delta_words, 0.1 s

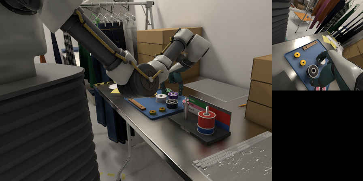R 141 294 787, 0 100 0, -73 0 68, 66, tips 14 6 124, 24 87 126, 6 87 125, -10 41 66, -22 39 60. Base. Camera 384, -2 34 94, 100 6 0

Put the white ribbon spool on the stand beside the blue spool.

R left 19 down 16 away 49 cw 2 open 1t500500500i500500500m500500500l500500499 B500500500
